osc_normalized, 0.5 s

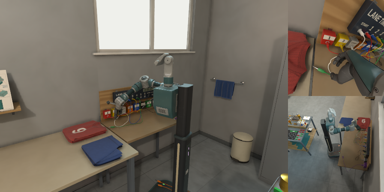R 583 76 910, 11 12 -99, 71 -70 -1, 28, tips 15 25 124, 24 68 125, 6 69 125, -10 40 66, -22 39 59. Base. Camera -601 1145 1556, 59 -76 -26, -79 -61 0

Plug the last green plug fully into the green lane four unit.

[0.076, 0.062, -0.155, 0.001, 0.001, 0.014, 0.58, -0.001, 0.024, 0.001, 0.000, -0.006, 0.000, 0.000, -0.008, 0.000, -0.006, -0.002, 0.002, 0.000, 0.000, 0.000, 0.000, 0.000, 0.000]
